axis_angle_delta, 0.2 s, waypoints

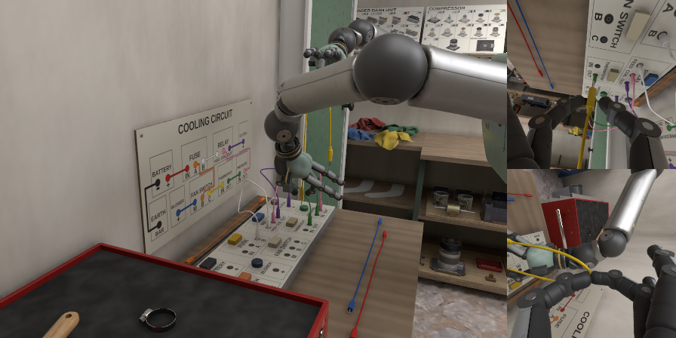R 528 37 455, 10 90 -42, 5 41 91, 0, tips 0 -9 129, 23 77 145, 0 5 132, -23 77 145. L 562 39 180, -11 -54 -83, 99 -6 -10, 18, tips 0 19 145, 23 -102 130, 0 -17 147, -23 -102 129. Base. Camera 381 1023 544, 29 -91 -29, -95 -30 1

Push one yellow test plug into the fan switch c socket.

right position: 0.0 0.0 0.0; thumb: 0.0 0.8 -0.5; index: 0.0 0.0 0.0; middle: 0.0 -1.4 -0.9; ring: 0.0 0.0 0.0
left position: 0.0 0.0 0.0; gripper: 0.8; thumb: 0.0 -0.5 0.0; index: 0.0 0.0 0.0; middle: 0.0 0.6 0.0; ring: 0.0 0.0 0.0
base: 0.0 0.0 0.0
